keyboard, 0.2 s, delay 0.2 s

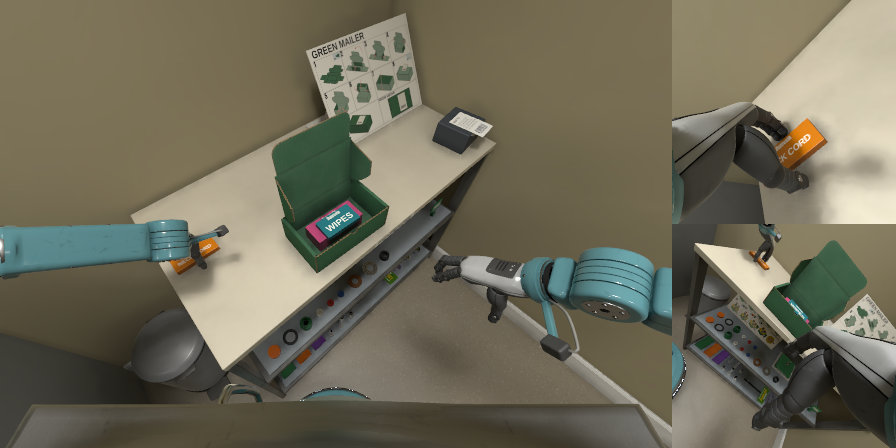R 241 509 199, 0 100 0, -71 0 71, 96, tips 15 -12 123, 21 104 125, 4 106 125. L -347 608 346, 0 100 0, 67 -1 -74, 68, tips 15 -5 125, 21 -88 126, 4 -89 125. Base. Head 0 54. Camera 623, 0 81 58, 100 0 0

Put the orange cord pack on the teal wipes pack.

L> x9 thumb 0 -2 0 index 0 2 0 middle 0 2 0
